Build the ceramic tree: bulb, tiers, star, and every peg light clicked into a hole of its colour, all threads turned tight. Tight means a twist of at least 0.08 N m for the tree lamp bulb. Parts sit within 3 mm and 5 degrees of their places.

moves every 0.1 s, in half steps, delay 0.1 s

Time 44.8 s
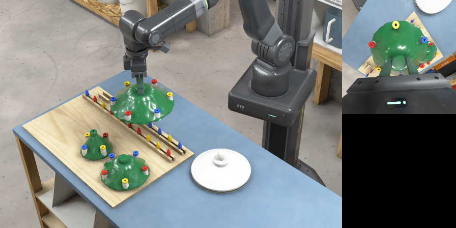C539 R470768615500600500511500401039e547682661

R588484443500484500500
R588488443500484500500
R589492442498486499500
R587496441498486499500
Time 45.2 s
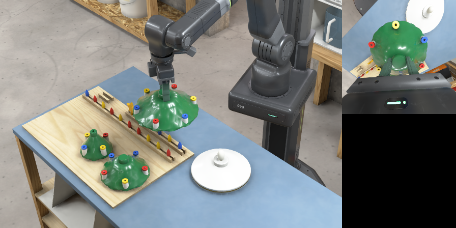C539 R489766602500600500523501403039e557680660

R587498441500486500500
R588502443500486500500
R588508445500488500500
R587516447500490500500
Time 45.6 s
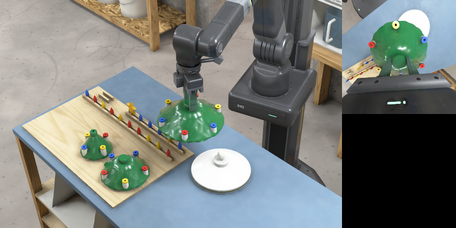C539 R509768589500600500533500406039e564679657

R584526451500490500500
R574540458498492499500
R559548467499494498500
R534544482
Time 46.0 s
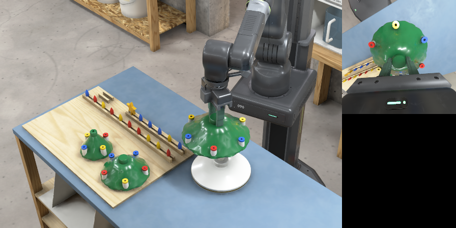C539 R526776578500600500539500408039e568681652

R513534497
R501514502
hold
R499494502
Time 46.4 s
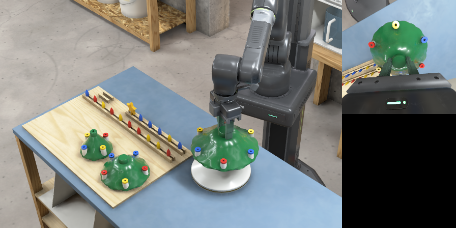C539 R529782577500600500540500408039e568682649

hold
R499498504
R495508505
R490520508
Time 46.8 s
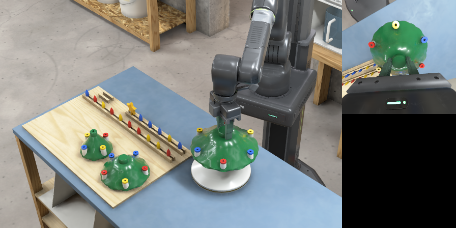C539 R529784577500600500540500408039e568682649

R490530508
R492534506
R496532505
R499528504
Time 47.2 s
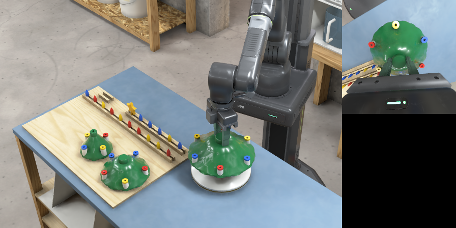C539 R527792578500600500540500408039e566684646

R499520502
R501514502
R501512502
R501510502
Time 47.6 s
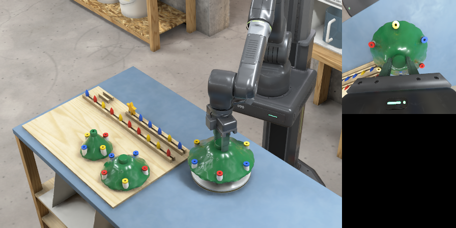C539 R527797578500600500540500408039e565685643

R499504502
hold
hold
R499496502
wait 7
R499498502500500500517
hold
hold
